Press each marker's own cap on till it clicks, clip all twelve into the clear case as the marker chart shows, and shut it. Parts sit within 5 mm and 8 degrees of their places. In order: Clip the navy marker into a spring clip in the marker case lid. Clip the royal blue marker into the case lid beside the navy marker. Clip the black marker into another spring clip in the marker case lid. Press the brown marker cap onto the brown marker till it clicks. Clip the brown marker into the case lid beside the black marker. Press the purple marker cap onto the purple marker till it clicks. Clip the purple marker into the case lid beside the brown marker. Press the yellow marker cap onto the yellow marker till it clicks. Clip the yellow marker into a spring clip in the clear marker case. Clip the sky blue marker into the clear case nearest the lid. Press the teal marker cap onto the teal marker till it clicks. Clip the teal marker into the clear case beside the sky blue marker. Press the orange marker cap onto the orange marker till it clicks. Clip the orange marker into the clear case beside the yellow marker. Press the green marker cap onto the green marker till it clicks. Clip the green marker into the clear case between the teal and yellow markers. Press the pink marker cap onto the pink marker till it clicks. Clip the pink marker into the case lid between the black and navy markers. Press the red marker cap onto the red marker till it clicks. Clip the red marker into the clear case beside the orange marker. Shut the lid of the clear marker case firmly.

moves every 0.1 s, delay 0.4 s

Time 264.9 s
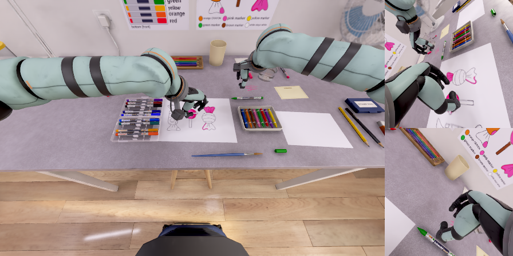C557 R545583359500600500500500600015t514520591i514559592m506536562e598534280 L504584319499600500424500435010t514477590i514444591m506463562e412535286 E500533

R485501506t501503500 L539502483500471499500
R485502506501499500500t501504500 L539502482500470500500
R486501505t500501499i500497499 L536501483501473500500
R491500503t500501500i500499500 L522500489501484499500
Rt500501499i500498499 L506498495500494499500
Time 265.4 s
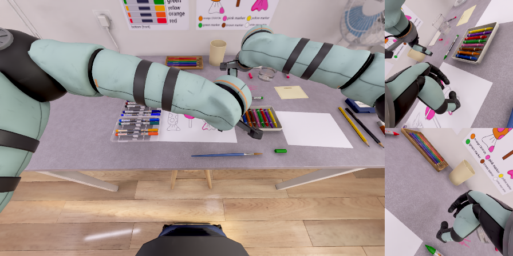C557 R537585363500600500500500600013t514521591i514556592m506536562e590536285 L526585310500600500469499405010t514477590i514444591m506463562e442526291 E500533

Rt500501500i500501500 L499498499
hold
B500499500
B496492500
B490479500
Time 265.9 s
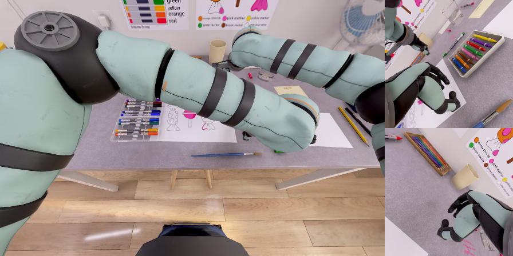C557 R532587365500600500499500600009t514523590i515554591m506536562e585538288 L539586305500600500501500400010t514477590i514444591m506463562e467521285 E500533

B485465501
B481456501
B479453501
B480457501
B484466500
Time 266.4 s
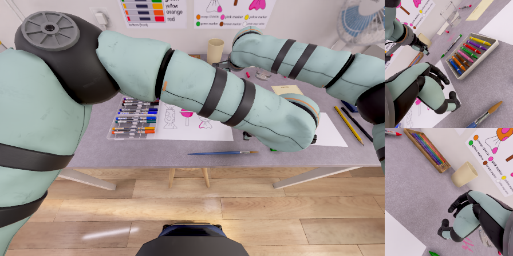C557 R533587365501600500499500600009t514524590i515555591m506536562e587537286 L540586304501600499501499400010t514477590i514444591m506463562e469521284 E500533

B490478500
hold
hold
hold
hold
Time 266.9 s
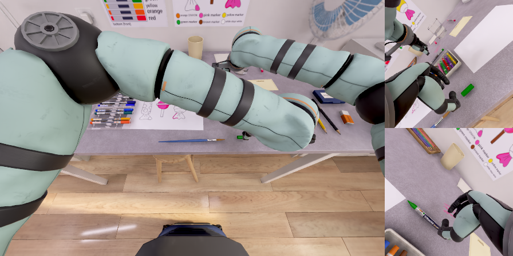C557 R532586366500600501499499600009t514524590i515555591m506536562e583538288 L538587305499600500501500400010t514477590i514444591m506463562e465522286 E500533

hold
hold
hold
hold
R499513497 L499513499
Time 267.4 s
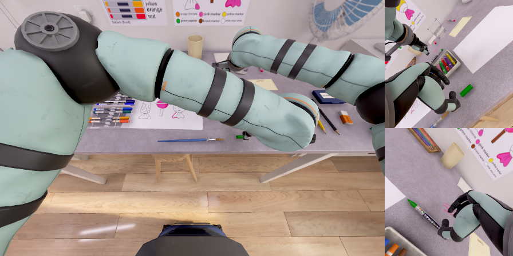C557 R532586365500600500499500600009t514524590i515555591m506536562e585538287 L539586305500600500501500400010t514477590i514444591m506463562e467521285 E500533

R499526495500501500500 L499526499
R499526496 L499525500
R499518498 L499518500
R499510498 L499511499
R500505498 L499506498
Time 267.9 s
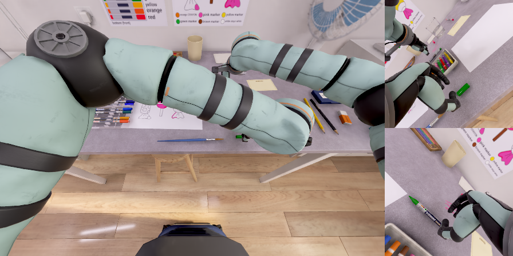C557 R532591365500600500499500600009t514524590i515555591m506536562e585539288 L539591305500600500501500400010t514477590i514444591m506463562e468523286 E500533

R500502498
L499500499
hold
hold
Rt500505500i500496501 Lt500496500i500504501
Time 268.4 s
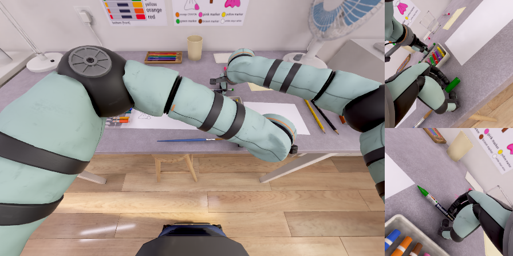C557 R532599364500600500500500600009t514524590i515555591m506536562e585544288 L539599305500600500501500400010t514477590i515444591m506463562e469529287 E500533

hold
R499499499i500496500
Ri500495500 Lt500497500i500504501
Li500504501
Ri500496501 Li500504501
Rt500498500i500499500 Lt500503500i500500501
Rt501501499i501498499m500500499 Lt500500499i500501499
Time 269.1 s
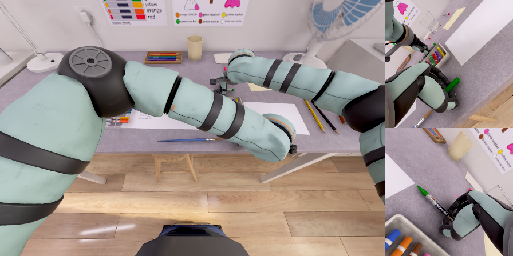C557 R532599364500600500500500600004t514528590i515552591m506536562e585544288 L539599305500600500501500400006t514474590i515448591m506463562e469529287 E500533

Rt501504498i501496498m500500497 Lt501497498i501503498m500500497
Rt501505498i501496498 Lt501494498i501505498
R499497499t501506498i501495498m500500497 L499497498
R499493499m500500497 L499493498i500505499m500500497
R499486499 L499486499
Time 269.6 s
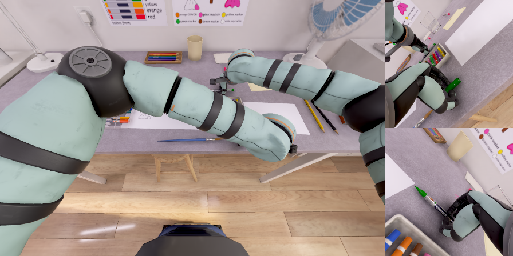C557 R532599364500600500500500600002t514528590i515548591m506536562e585544288 L539599305500600500501500400004t514474590i515451591m506463562e469529287 E500533

R500478498i500495498m500500497 L499479499t500495498i501505498m500500497
R495478495500493500500 L493479501500506500500t500494498i501506498m500500497
R485484490500482500500t500506498i500494498m500500497 L483484504500518500500
R478490487500475500500 L475490507500526500500
R477492487500472500500 L473492508500528499500i501506497m500500498
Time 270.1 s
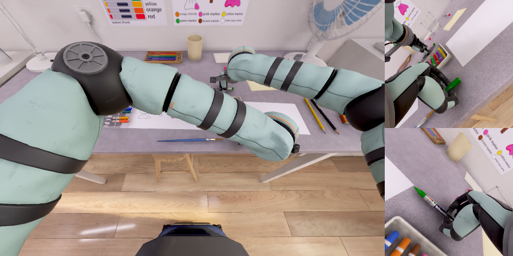C557 R532597364500600500500500600000t515529590i516547591m506537558e585543287 L539597305500600500501500400001t515472590i515452591m506463558e468527286 E500533

R478491486500471500500 L474492508500528499500
R478490486500472500500t501506497m500501499 L474491508500528500500
R478491486499472500500 L473491507500529501500
R478491486499471500500 L473492507500529500500
R478491485500471500500 L474492508500528500500
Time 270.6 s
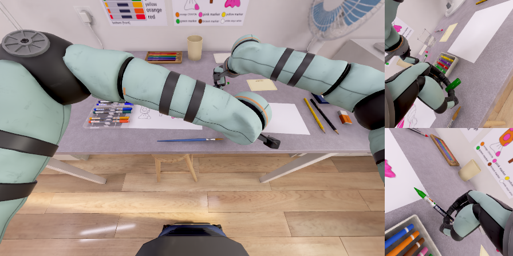C557 R525589360500600500466500594000t514529590i515547592m506537554e587541287 L530589308500600500467500406001t514472590i515453592m506463554e449527291 E500533

R479491486500472500500 L474491509500528500500
R479492486500472500500e481504506 L474491508500529500500
R478492486500472500500 L474492507500529501500
R478491486500472500500 L475492507500529501500
R479491486500472500500 L475492508500529500500
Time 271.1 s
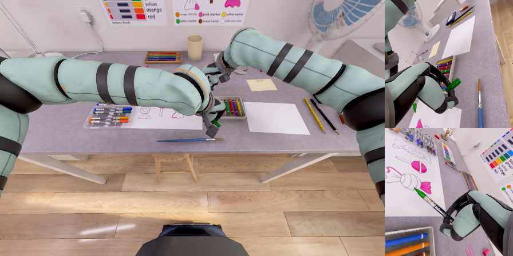C557 R513585352500600500422500563000t514529590i515547592m506538553e585544288 L516585312500600500423500436001t514472590i515453592m506463553e424534290 E500533

R484493489500478500500 L481493506500522500500
R492496494500490500500 L491496502500511500500
R499498497
hold
hold
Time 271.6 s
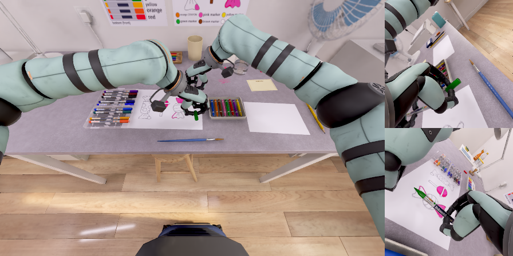C557 R501581345500600500401500514000t514529590i515547592m506538553e573546291 L501581317500600500401500485001t514472590i515453592m506463553e411539286 E500533

R501499499500500500500
hold
L501499498
L502499498
hold
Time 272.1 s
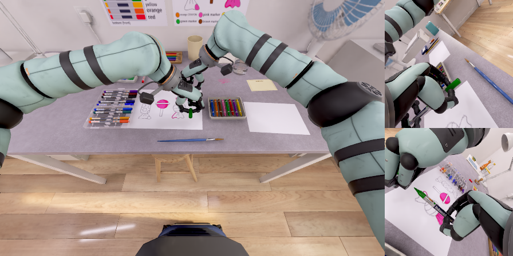C557 R499580344500600500400500505000t514529590i515547592m506538553e570546292 L499580318500600500400500495001t514472590i515453592m506463553e411540286 E500533

hold
hold
R500498497500501500500 L500499501500499500500
R500498495499503500500 L500499502499498500500
R501498495 L500499502499498500500
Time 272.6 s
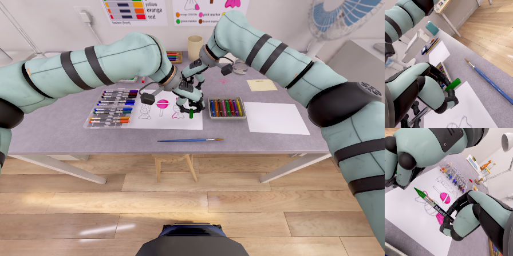C557 R499580344500600500400500505000t514529590i515547592m506538553e571546292 L499581318500600500400500495001t514472590i515453592m506463553e411540286 E500533

R501499495 L500498503
R500499494 L500498504
R500498493 L500498505
R500498492 L500499506
R500498491 L500499506
L500498503
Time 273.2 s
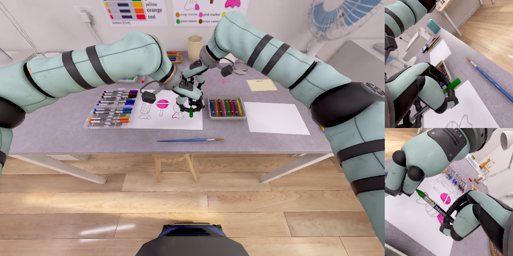C557 R499580343500600499400500507000t514529590i515547592m506538553e572546291 L499581319500600499400500493001t514472590i515453592m506463553e412540286 E500533

hold
hold
hold
Rt502511494i502489492m500500501 Lt502489495i502511492
Rt503519489i504482486 Lt503481489i504518486m500500501
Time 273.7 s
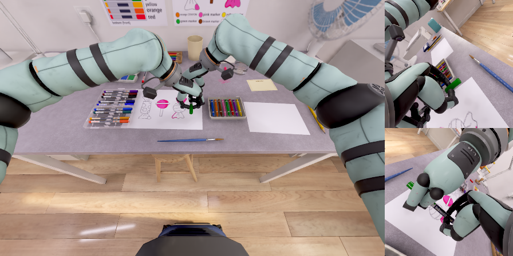C557 R499580339500600499400500507000t514529590i515547592m506538553e575546291 L499581323500600498400500493001t514472590i515453592m506463553e413541287 E500533

R500499497500504500500t504522485i505480482 L500499500500499500500t504477486i505520483m500499500
R500499497500508500500i504479482 L500499501500498500500
R501498497501507500500t505522486m500500499 L500498501500500500500i504520484
R500498496501504501500 L500498501500502500500
R500499496500502500500t506521487 L500498502500503500500
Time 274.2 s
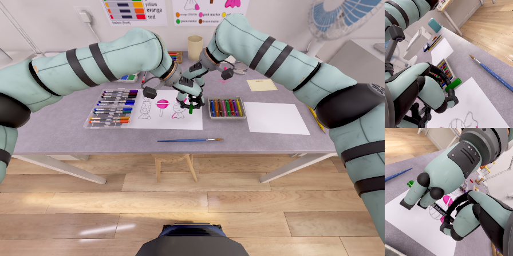C557 R499580339500600499400500508000t514531589i517546591m506538554e575546291 L499581323500600499400500492000t514471590i517454590m506463554e413541287 E500533

R500499496500502500500 L500498502500504500500
L500498502500503500500
R500498495500501500500 L499498503500503500500
R500498494500502500500 L499498503500504500500
R499499494500502500500 L499498503500504500500
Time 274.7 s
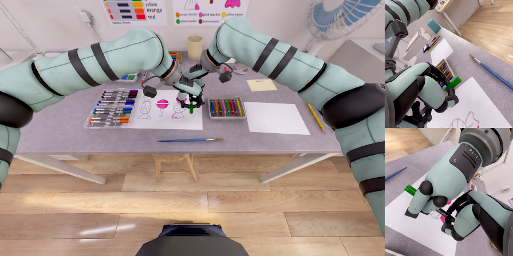C557 R499580339500600499402500518000t512532589i516547592m506538553e577545290 L500581323500600498400500495000t516471590i516454590m506462553e414541287 E500533

L499498503500506500500
L499498503500509500500
hold
L499499502500500501500
R499499495501498500500 L499498502500492500500
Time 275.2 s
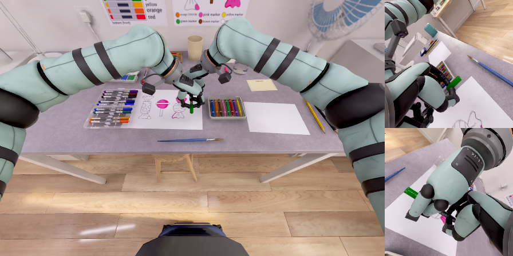C557 R499580338500600499402500521000t510532589i516547592m506538553e578545290 L500581324500600498400500503000t517470590i516453590m506462553e415542288 E500533

R499499495501497500500 L499498502500486500500
R499499495500496500500t510520487i506478481 L498498502500487500500
R500499495500496500500 L498498503500492500500
R500499496500500500500 L499498503500501500500
R500499496500504500500t507520486i505478482 L499498503500508500500t501478484i505520485m500500499
